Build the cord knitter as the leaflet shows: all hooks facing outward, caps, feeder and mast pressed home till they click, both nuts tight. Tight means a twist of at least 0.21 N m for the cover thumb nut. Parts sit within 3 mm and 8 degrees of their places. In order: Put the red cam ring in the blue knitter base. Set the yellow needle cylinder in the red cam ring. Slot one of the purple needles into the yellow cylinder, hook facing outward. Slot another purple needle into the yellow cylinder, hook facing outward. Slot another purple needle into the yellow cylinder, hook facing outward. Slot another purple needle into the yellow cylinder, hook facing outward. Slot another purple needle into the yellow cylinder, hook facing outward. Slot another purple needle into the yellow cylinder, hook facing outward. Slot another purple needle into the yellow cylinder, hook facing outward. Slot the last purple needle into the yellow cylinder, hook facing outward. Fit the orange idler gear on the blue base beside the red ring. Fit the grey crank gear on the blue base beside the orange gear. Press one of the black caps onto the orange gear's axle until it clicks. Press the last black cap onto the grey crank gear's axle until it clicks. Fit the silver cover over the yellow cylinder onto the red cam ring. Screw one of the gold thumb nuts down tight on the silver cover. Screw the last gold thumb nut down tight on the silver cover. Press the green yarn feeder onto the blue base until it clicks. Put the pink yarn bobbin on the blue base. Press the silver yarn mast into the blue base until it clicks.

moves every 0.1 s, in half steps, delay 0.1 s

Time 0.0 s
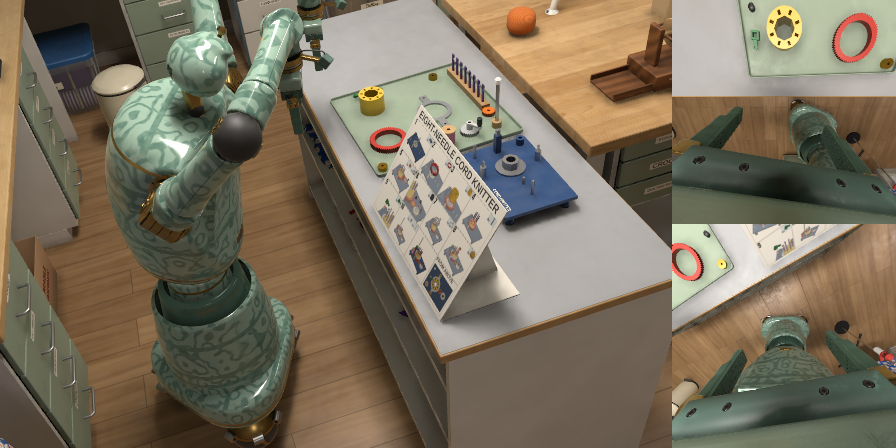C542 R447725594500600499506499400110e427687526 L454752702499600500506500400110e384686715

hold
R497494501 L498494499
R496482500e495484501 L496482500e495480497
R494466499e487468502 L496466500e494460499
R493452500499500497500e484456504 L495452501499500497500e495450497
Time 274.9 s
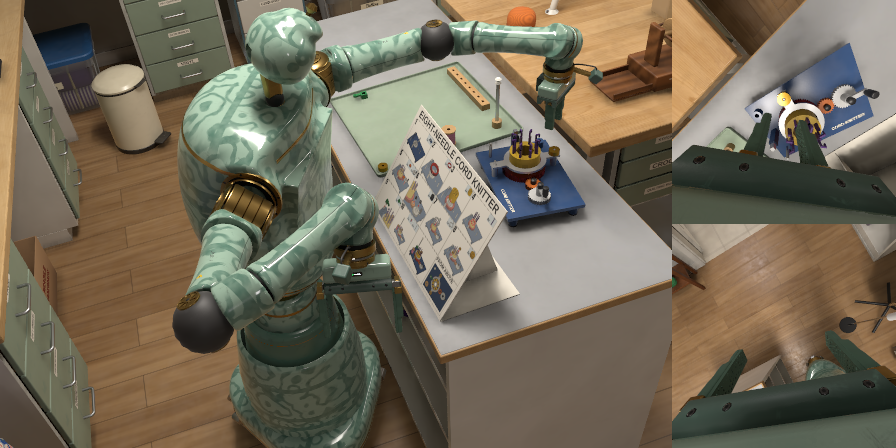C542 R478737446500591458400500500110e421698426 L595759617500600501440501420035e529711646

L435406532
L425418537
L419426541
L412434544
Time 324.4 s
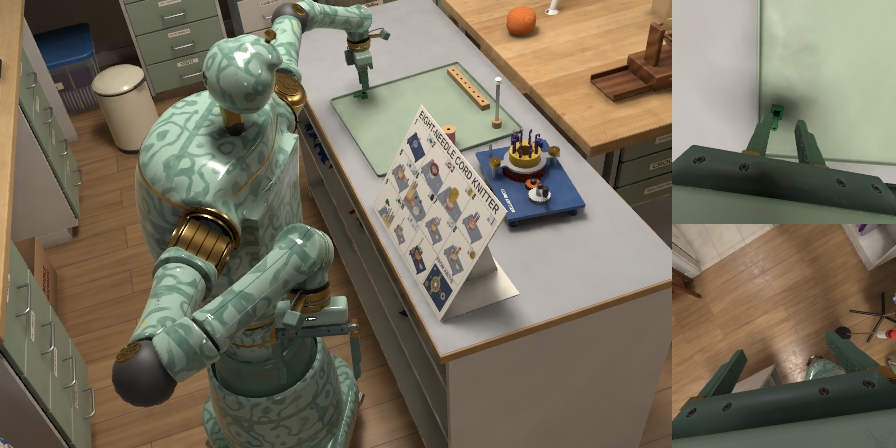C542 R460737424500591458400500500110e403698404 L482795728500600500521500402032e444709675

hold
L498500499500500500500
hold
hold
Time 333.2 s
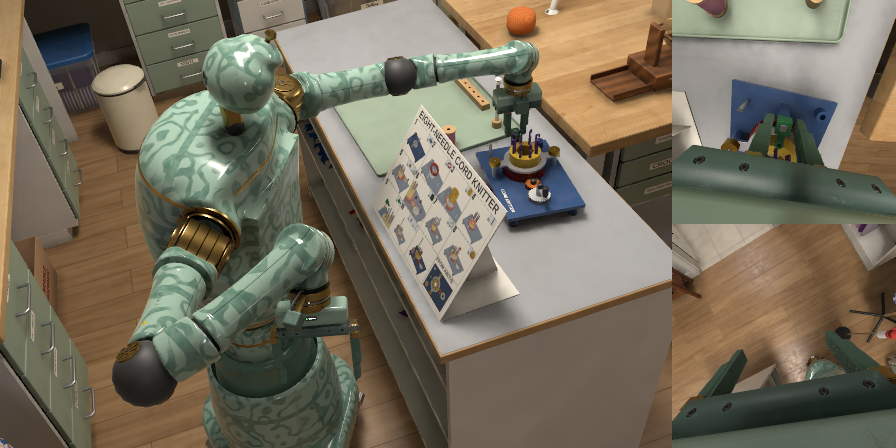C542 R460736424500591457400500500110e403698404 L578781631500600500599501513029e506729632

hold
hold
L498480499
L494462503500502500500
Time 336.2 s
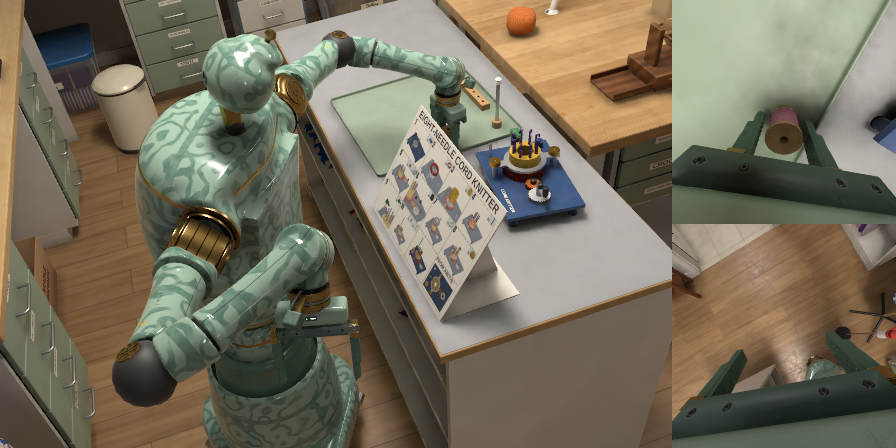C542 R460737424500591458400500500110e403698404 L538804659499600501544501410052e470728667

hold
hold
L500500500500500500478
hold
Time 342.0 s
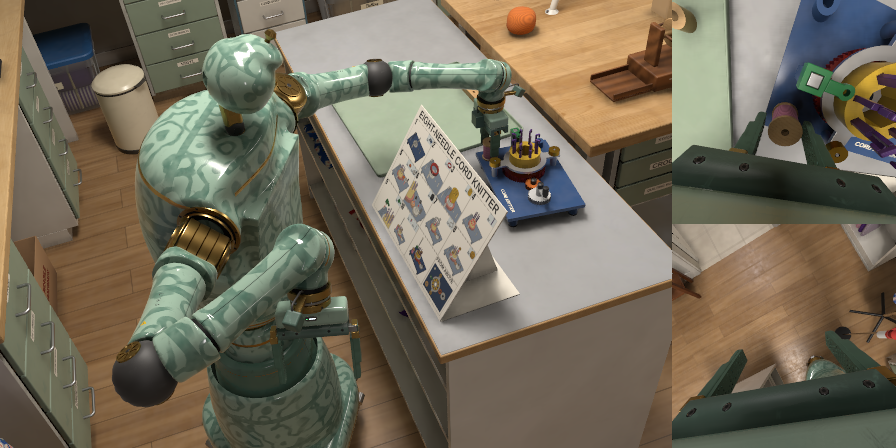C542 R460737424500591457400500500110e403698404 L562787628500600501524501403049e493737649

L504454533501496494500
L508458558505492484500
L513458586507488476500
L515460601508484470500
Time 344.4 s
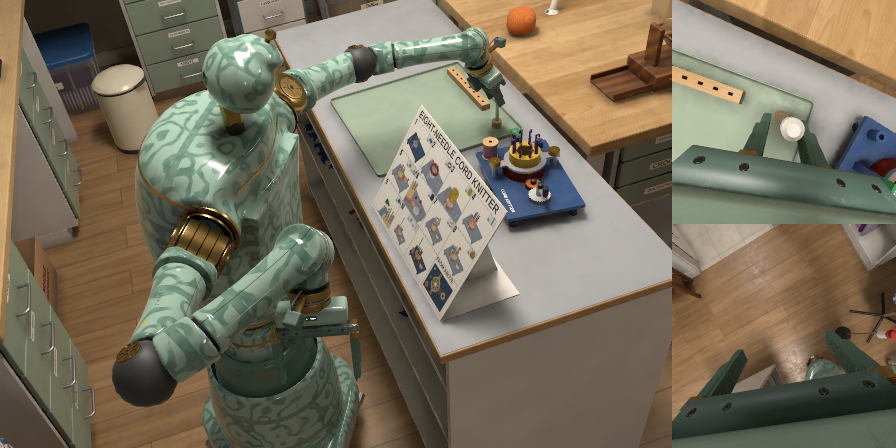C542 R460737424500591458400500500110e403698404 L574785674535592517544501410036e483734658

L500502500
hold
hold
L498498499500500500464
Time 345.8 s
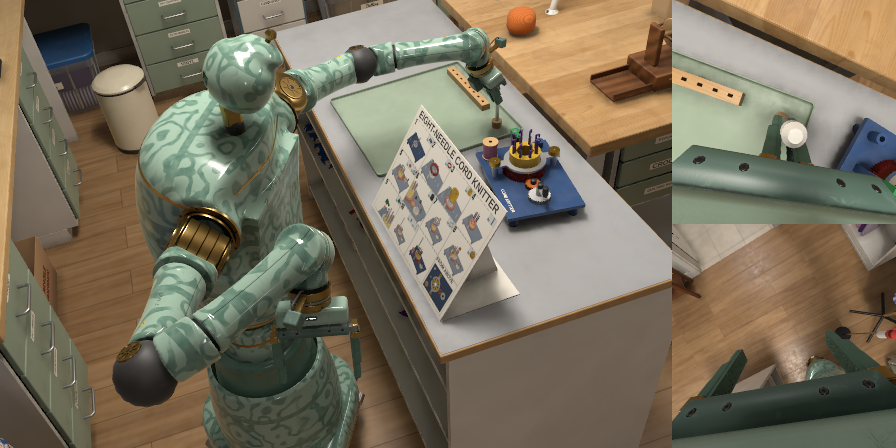C542 R460737424500591457400500500110e403698404 L575781673535592518544501410008e483733659

L517454466500504500500
L531458439500508500500
L543458418500514500500e543494465
L549460404500516500500
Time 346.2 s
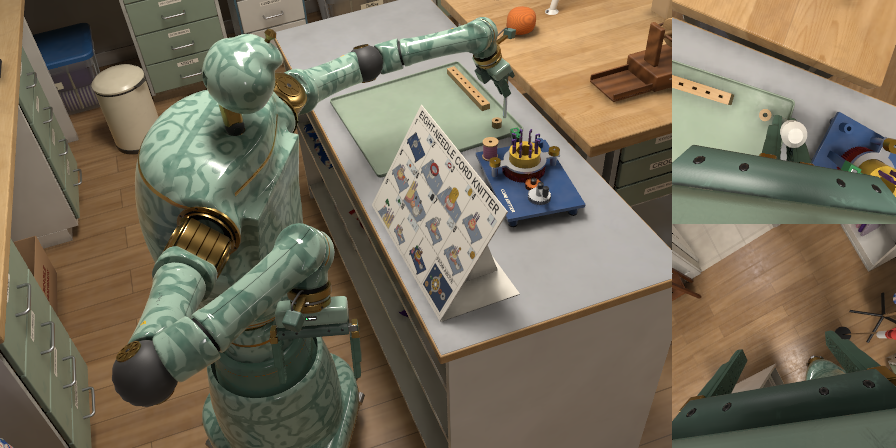C542 R460737424500590457400500500110e403698404 L581771661536592515538501407008e490732654

L551464400500518500500
L549472404501516498500
L544480412501512498500
L535494432500510500500
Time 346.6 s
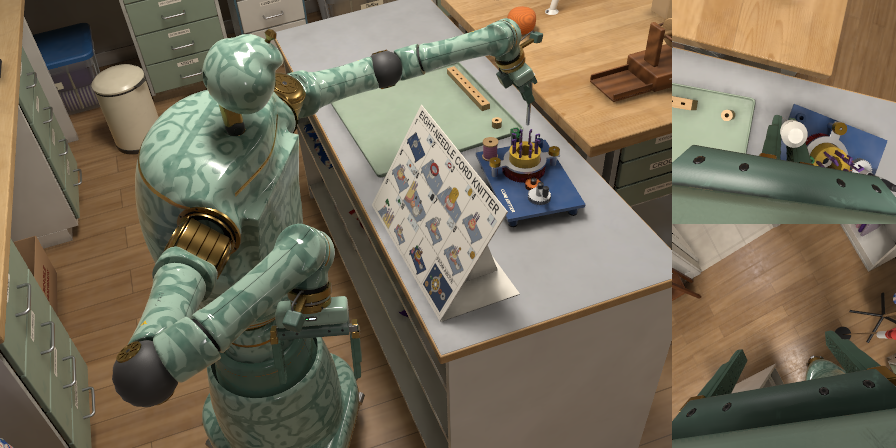C542 R460737424500590457400500500110e403698404 L592765640537592511527501404009e501731641

L522508457
L509518480
L501522494
L498516499
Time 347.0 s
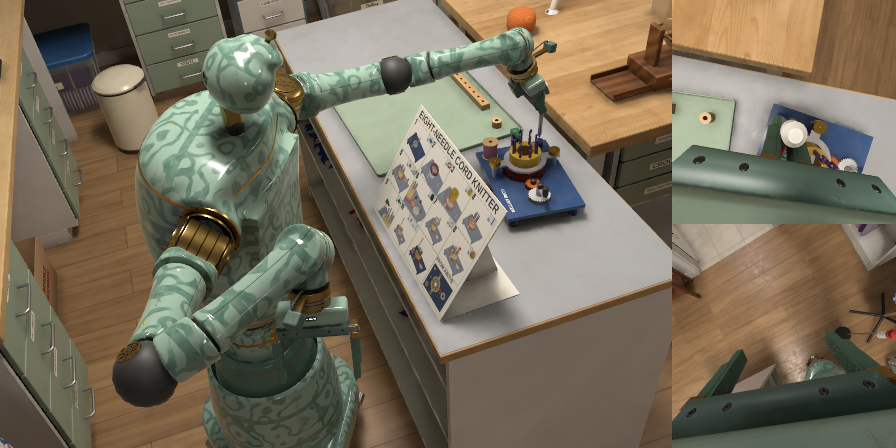C542 R460737424500591457400500500110e403698404 L595769634537592511525501403009e504732636

hold
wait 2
L499498502
hold
hold
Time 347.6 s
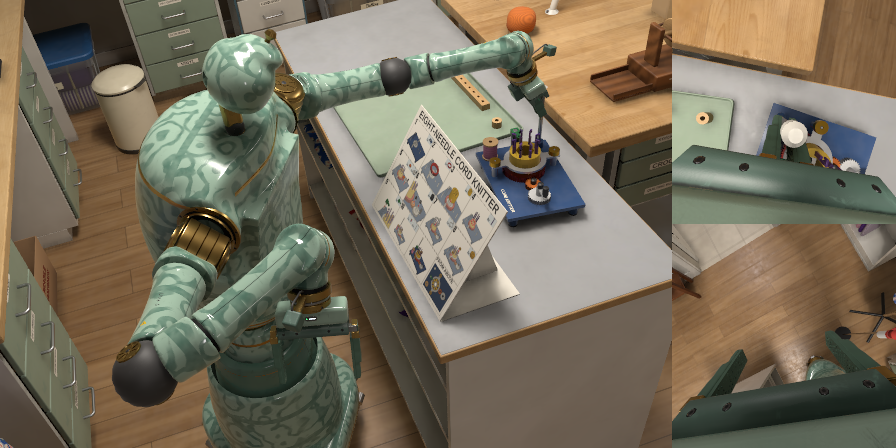C542 R460737424500591458400500500110e403698404 L595769634538592510524501403009e504732636

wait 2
L500508500
L500516500499502497500
L500518500
L499514502
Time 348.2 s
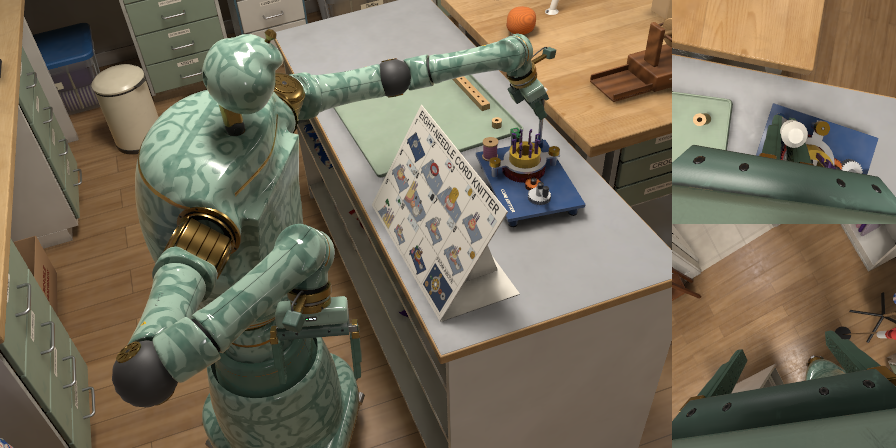C542 R460737424500591458400500500110e403698404 L595772634539592510524500403009e503733637

L499510502
hold
hold
hold
L500510500
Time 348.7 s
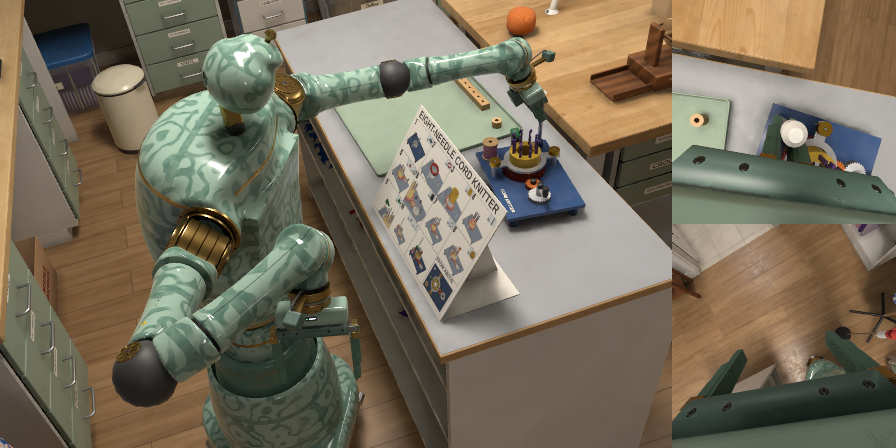C542 R460737424500591458400500500110e403698404 L595774634539592510524500403009e503734637

L500520500
L500520500
L500514500
L500516500
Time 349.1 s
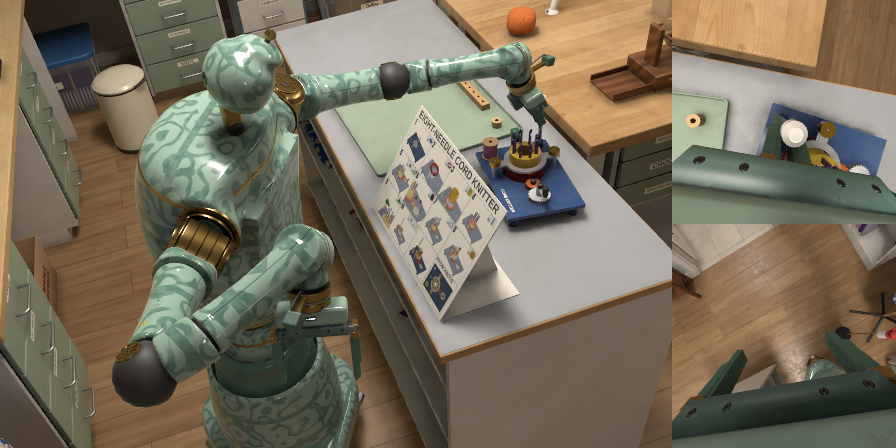C542 R460737424500591458400500500110e403698404 L595776634539592510524500403009e502735637

L500522500
L502524501
L501526503
hold
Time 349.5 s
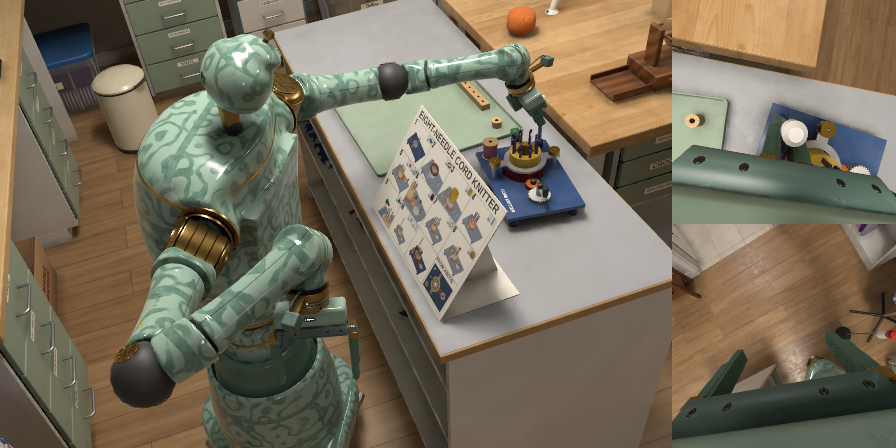C542 R460737424500591458400500500110e403698404 L595777634540591510524500403009e502736637

hold
hold
L500518500
L500510500
L500502500
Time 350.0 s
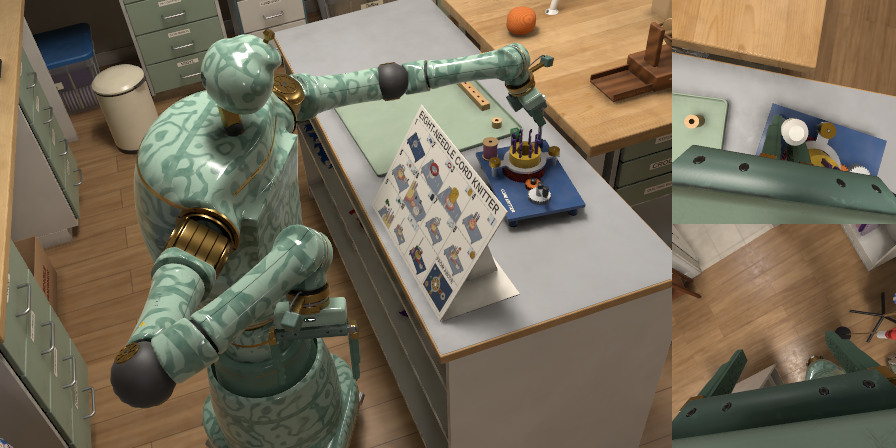C542 R460737424500591458400500500110e403698404 L595777634540591510524500403008e502736637

L499496502
L499494502
hold
hold
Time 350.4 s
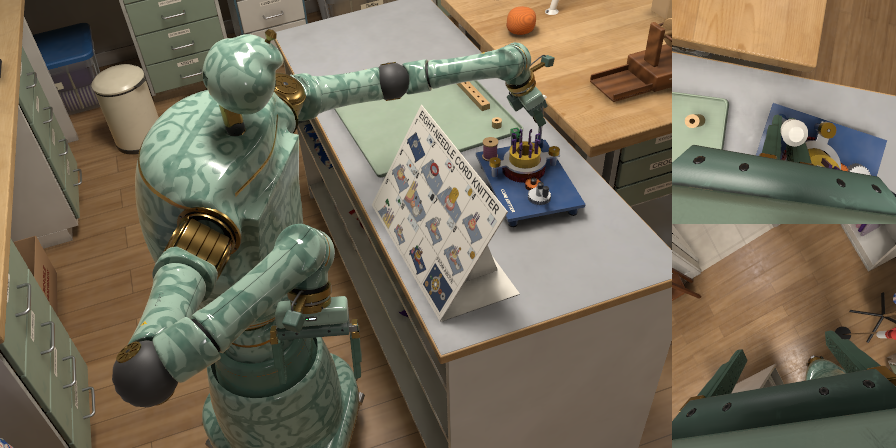C542 R460736424500591458400500500110e403698404 L595777634539591510524500403008e502736637

L500494500499500502524
hold
hold
hold
hold
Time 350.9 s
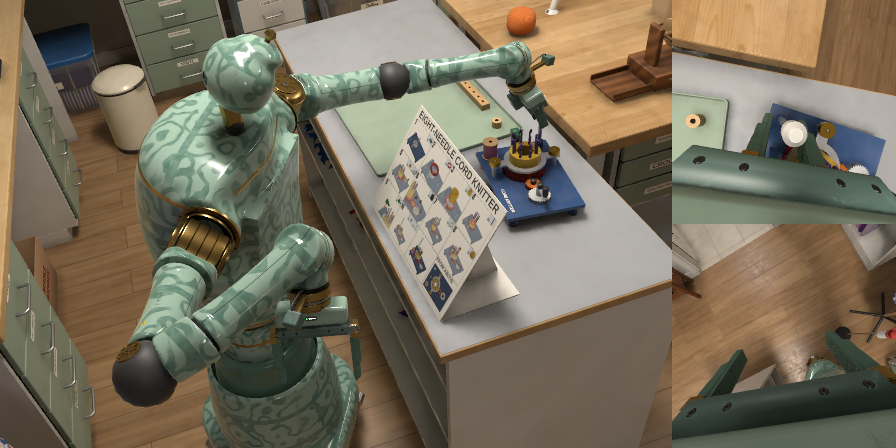C542 R460736424500591457400500500110e403698404 L595776634539592510524500403032e502735637

hold
L500474500
L499448502
L497430501
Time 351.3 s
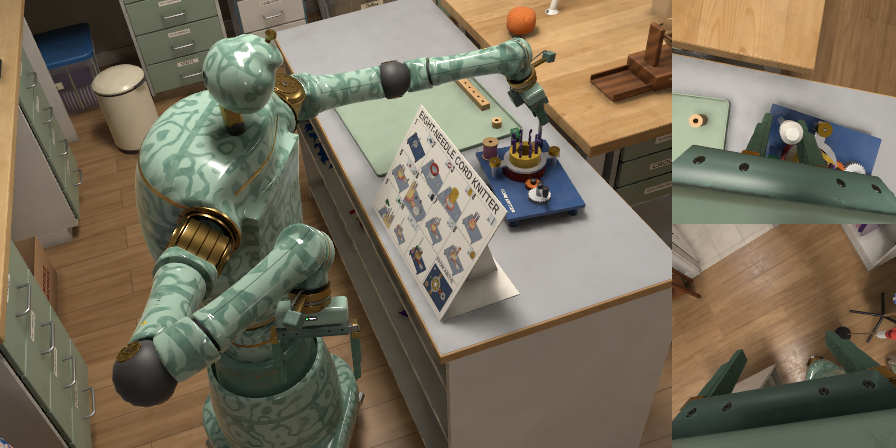C542 R460737424500591458400500500110e403698404 L595771634539592509524500403032e503733637

L497420501
L498418499
L494424499501500503500
L475436495498500511500
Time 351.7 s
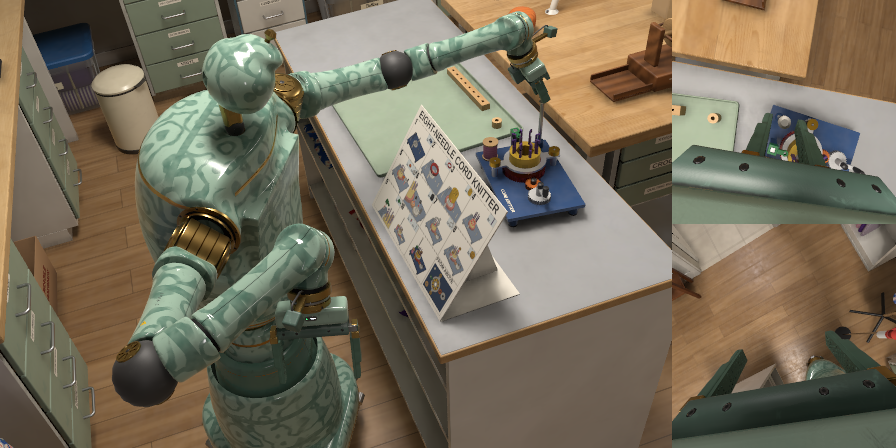C542 R460737424500591457400500500110e403698404 L595753634538592510524500403032e505726636

L452446491495500516500
L421460484492500525500e488478525
L401472479492500534500
L415488483493500528500
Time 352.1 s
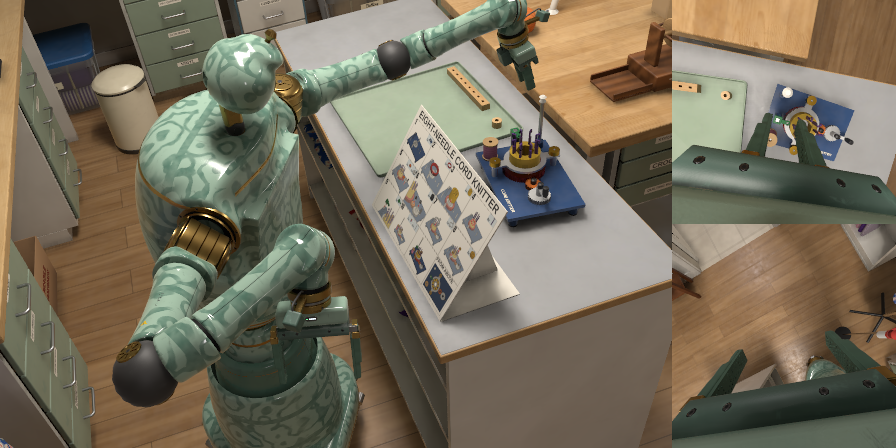C542 R460737424500591457400500500110e403698404 L579744631521598505524500403032e503721640

L442500489494500518500
L471506495
L489504498
hold
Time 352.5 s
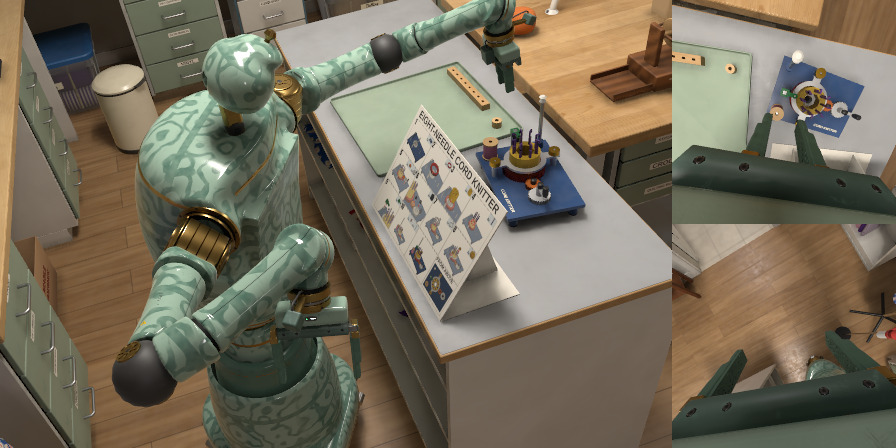C542 R460737424500591458400500500110e403698404 L571744629514599503524500403032e500720644

hold
hold
hold
hold
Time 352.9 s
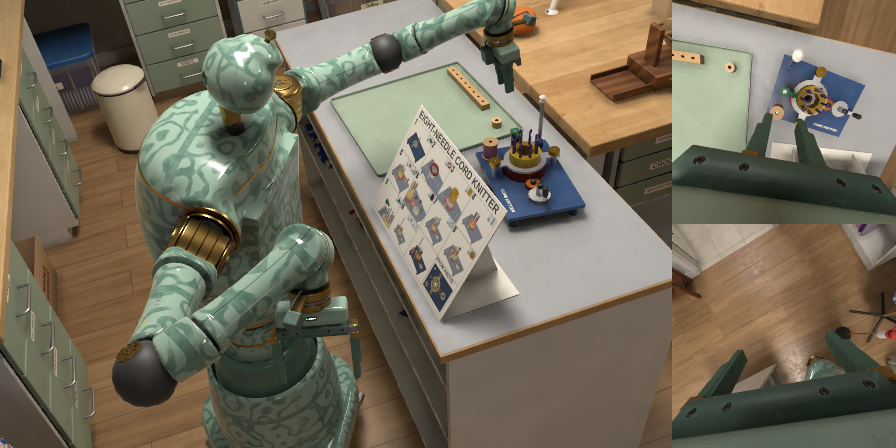C542 R460737424500591457400500500110e403698404 L571744629514599503524500403032e500720644

hold
hold
hold
hold
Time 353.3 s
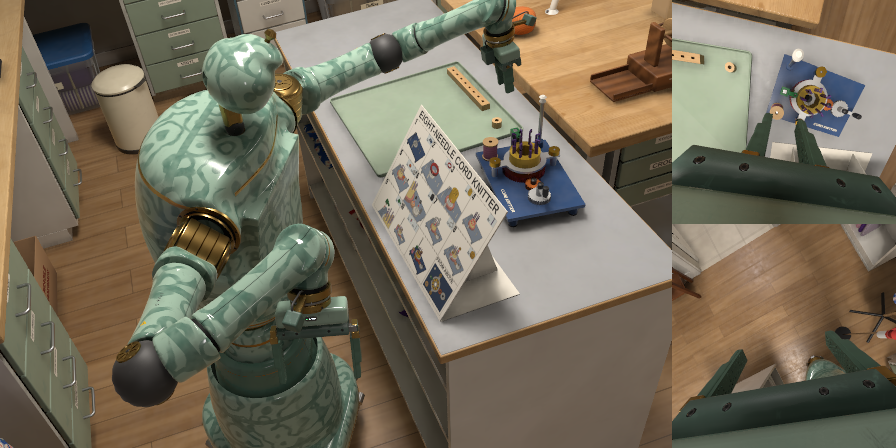C542 R460737424500591458400500500110e403698404 L571744629514599503524500403032e500720644

done
